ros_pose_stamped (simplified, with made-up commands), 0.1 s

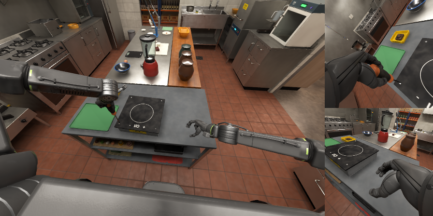R 418 -118 172, -10 51 -85, 98 21 1, 44, tips 13 11 105, 20 68 105, 6 68 105, -8 34 55, -18 33 50. L 473 327 261, 1 -1 -100, -40 -92 0, 25, tips 13 -19 104, 20 -56 105, 5 -58 105, -9 -36 47, -18 -35 43. Base. Head 6 51. Camera 130 7 723, 62 6 -78, 10 -99 0
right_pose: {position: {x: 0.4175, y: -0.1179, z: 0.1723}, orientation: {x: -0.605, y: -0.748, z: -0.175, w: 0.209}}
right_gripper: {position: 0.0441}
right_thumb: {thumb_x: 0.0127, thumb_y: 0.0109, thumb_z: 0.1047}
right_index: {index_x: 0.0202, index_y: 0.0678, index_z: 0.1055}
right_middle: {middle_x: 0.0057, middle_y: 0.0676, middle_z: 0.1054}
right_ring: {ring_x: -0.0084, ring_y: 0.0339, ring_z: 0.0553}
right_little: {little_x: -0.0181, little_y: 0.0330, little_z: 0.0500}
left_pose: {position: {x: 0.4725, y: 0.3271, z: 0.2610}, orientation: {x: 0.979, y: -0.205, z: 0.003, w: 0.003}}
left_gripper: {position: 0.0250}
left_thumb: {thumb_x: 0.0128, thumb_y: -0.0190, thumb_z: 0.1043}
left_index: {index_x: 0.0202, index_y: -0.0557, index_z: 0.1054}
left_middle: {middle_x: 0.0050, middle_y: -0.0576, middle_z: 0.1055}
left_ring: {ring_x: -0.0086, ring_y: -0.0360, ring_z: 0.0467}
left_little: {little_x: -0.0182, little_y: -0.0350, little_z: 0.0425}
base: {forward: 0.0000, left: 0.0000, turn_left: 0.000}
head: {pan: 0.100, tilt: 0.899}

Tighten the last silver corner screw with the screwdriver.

right_pose: {position: {x: 0.4173, y: -0.1176, z: 0.1724}, orientation: {x: -0.605, y: -0.748, z: -0.175, w: 0.208}}
right_thumb: {thumb_x: 0.0129, thumb_y: 0.0110, thumb_z: 0.1048}
right_ring: {ring_x: -0.0085, ring_y: 0.0339, ring_z: 0.0545}
right_little: {little_x: -0.0179, little_y: 0.0330, little_z: 0.0501}
left_pose: {position: {x: 0.4728, y: 0.3287, z: 0.2627}, orientation: {x: 0.983, y: -0.181, z: 0.001, w: 0.000}}
left_gripper: {position: 0.0095}
left_thumb: {thumb_x: 0.0149, thumb_y: -0.0384, thumb_z: 0.0988}
left_index: {index_x: 0.0195, index_y: -0.0473, index_z: 0.1024}
left_middle: {middle_x: 0.0052, middle_y: -0.0463, middle_z: 0.1010}
left_ring: {ring_x: -0.0087, ring_y: -0.0361, ring_z: 0.0465}
left_little: {little_x: -0.0179, little_y: -0.0349, little_z: 0.0425}
base: {forward: 0.0001, left: 0.0000, turn_left: 0.000}
